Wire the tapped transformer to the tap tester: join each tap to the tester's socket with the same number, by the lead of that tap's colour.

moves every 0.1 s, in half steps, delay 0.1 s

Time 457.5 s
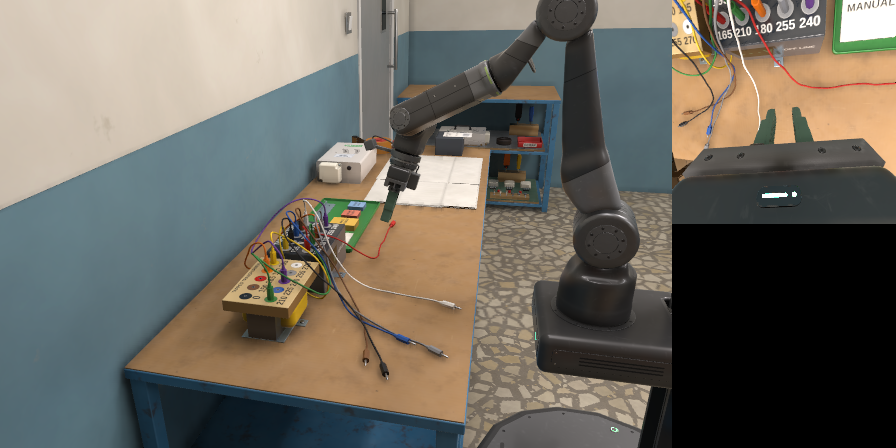C522 R525625554475596487523519595023e602512521

R530516446483512446500
R530516446484512448500
R528518448484512448500
R528518448483514446500
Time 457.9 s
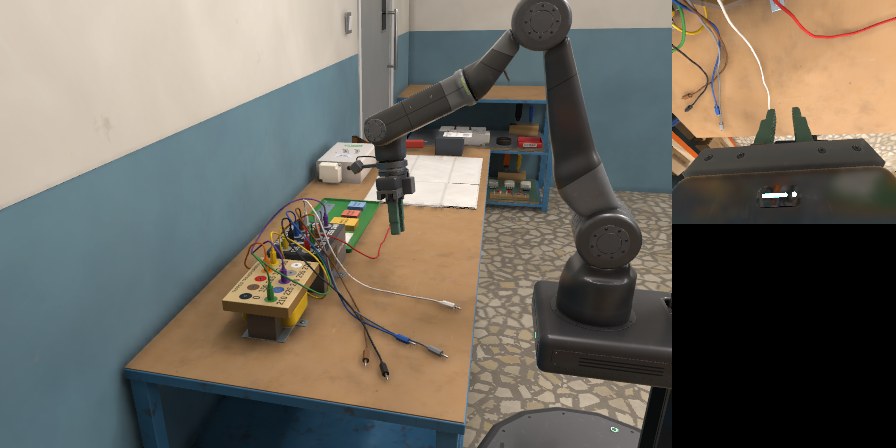C522 R531628544508597478538517591023e590516521

R528518450483514446500
R526520450484512448500
R526524450484510452500
R528530450487510457500
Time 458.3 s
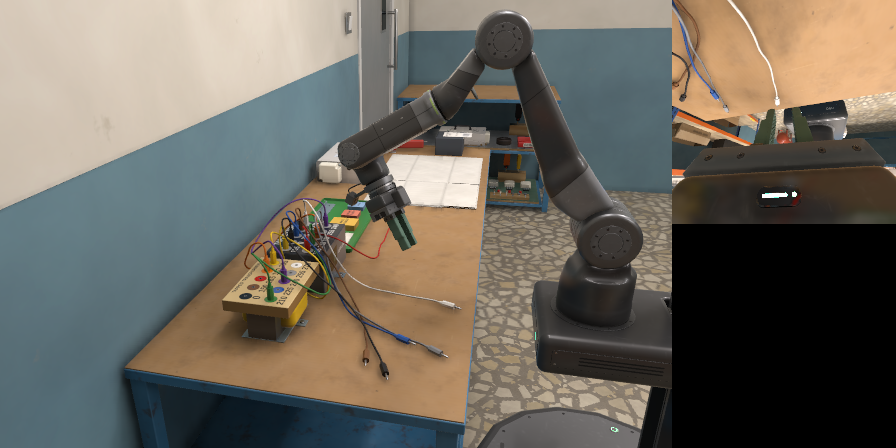C522 R537633532546581463553508584023e574524523

R529536454490508469500
R527542460494506483500
R521536473497502492500
R514524484
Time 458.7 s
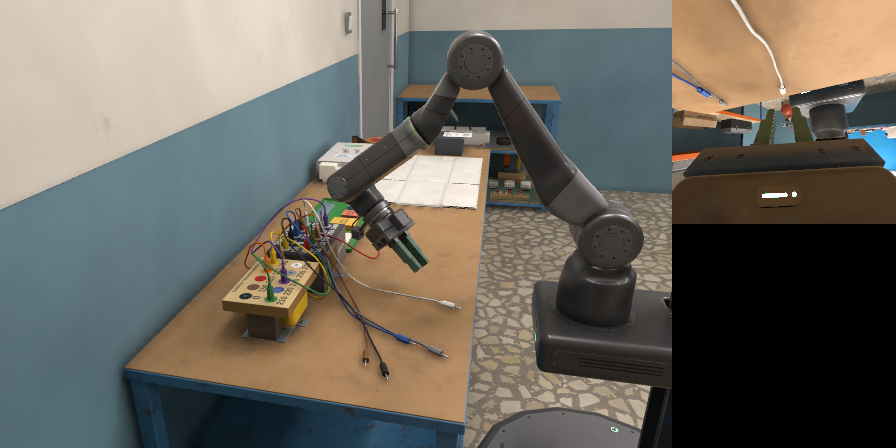C522 R543641522561565455559500581023e563532523

R507512493
hold
hold
hold
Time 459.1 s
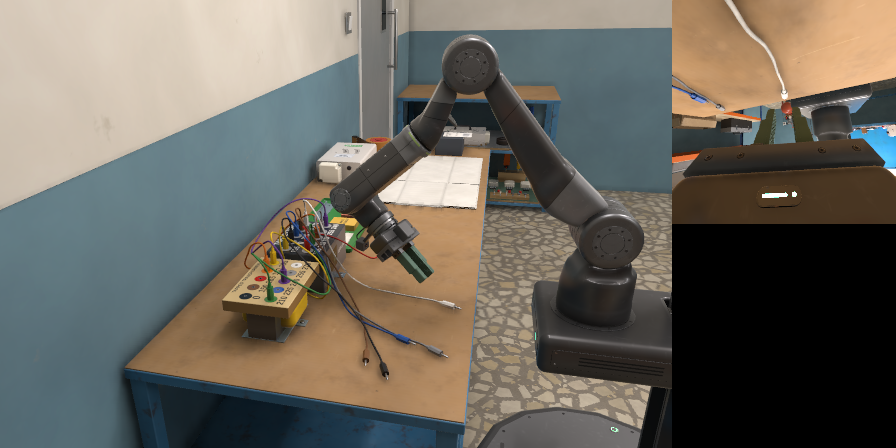C522 R545644520562564454559500581023e561534522

R513504492
R526512483
R537524473
R543534471
R537542475
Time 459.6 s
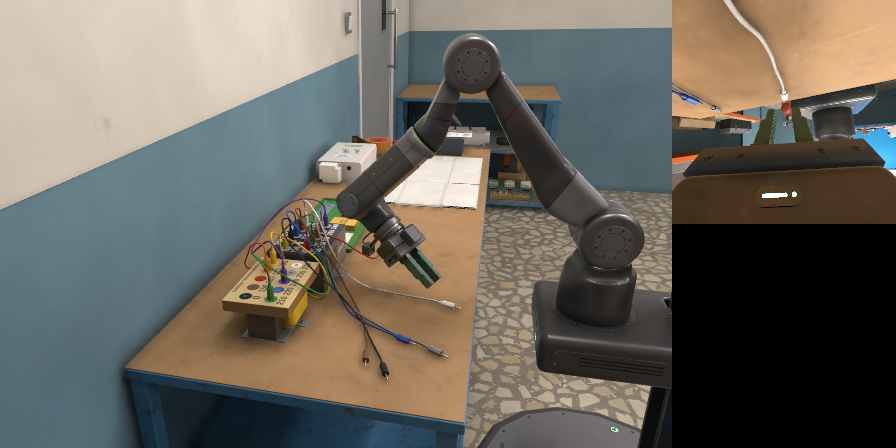C522 R549647517562564454559500581023e562533521

R526542483
R515534490
R507520495
R504510500
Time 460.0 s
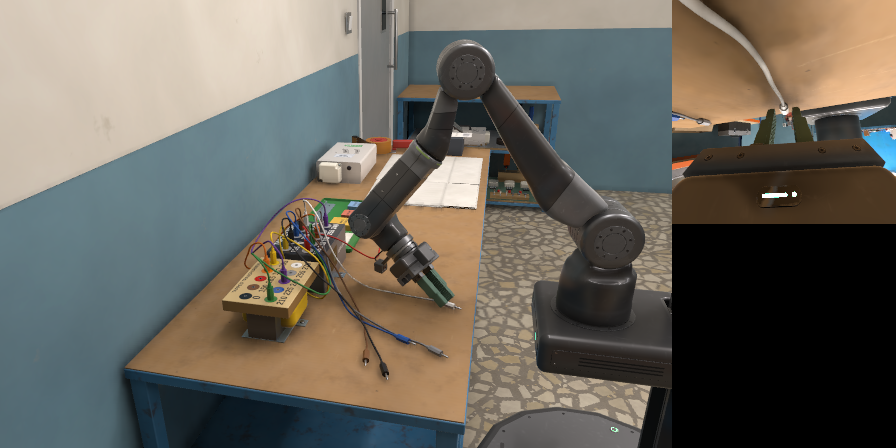C522 R555656512562564454559500581023e558536519

hold
R502502500502500500477
hold
R502502500500500502500
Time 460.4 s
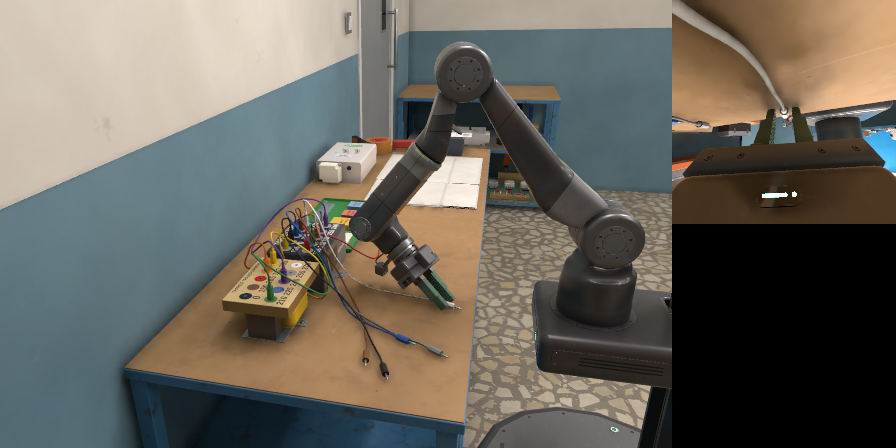C522 R555657512562564455559500581023e557537519

hold
hold
R502502500
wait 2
R504484500502500502500
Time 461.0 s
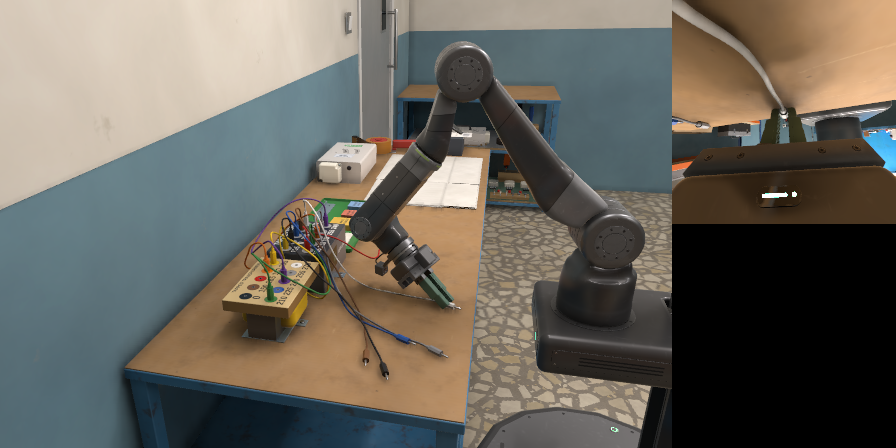C522 R555657512562564455559500581011e558536519

R506462499505500505500
R502432500510500515500
R492410503515498524500
R478400505524498535500
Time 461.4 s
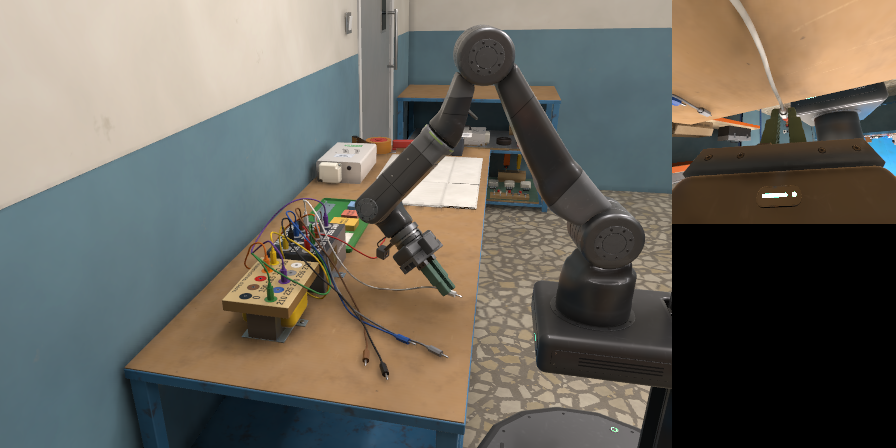C522 R555646512556571458559500581011e566529517

R460400505529498543500
R440404505532498549500
R425412509532498549500
R410420509532498549500
